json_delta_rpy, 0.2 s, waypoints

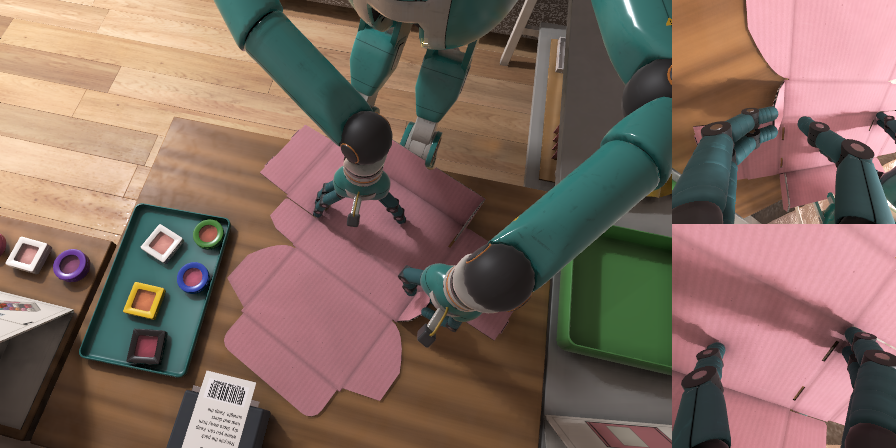R 482 103 16, 2 0 -100, 32 -95 0, 126, tips 0 -76 146, 12 74 146, -12 75 146. L 598 269 83, -4 -22 -97, -18 -96 23, 21, tips 0 24 146, 12 -14 144, -12 -14 144. Base. Camera 822 241 817, -34 -19 -92, -46 89 -1

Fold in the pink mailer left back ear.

{"right": {"position": {"x": -0.9, "y": -1.9, "z": -13.7}, "rotation": {"roll": -0.2, "pitch": 0.3, "yaw": 0.2}, "thumb": {"thumb_x": 0.0, "thumb_y": 0.8, "thumb_z": -0.1}, "index": {"index_x": 0.0, "index_y": -3.3, "index_z": 1.1}, "middle": {"middle_x": 0.0, "middle_y": -0.3, "middle_z": 0.8}}, "left": {"position": {"x": 0.8, "y": -2.5, "z": -5.0}, "rotation": {"roll": -0.4, "pitch": 0.3, "yaw": -0.2}, "grip": 0.22, "thumb": {"thumb_x": 0.0, "thumb_y": 0.5, "thumb_z": -0.1}, "index": {"index_x": 0.0, "index_y": -7.0, "index_z": 3.0}, "middle": {"middle_x": 0.0, "middle_y": -8.0, "middle_z": 3.0}}, "base": {"forward": 0.0, "left": 0.1, "turn_left": 0.0}}
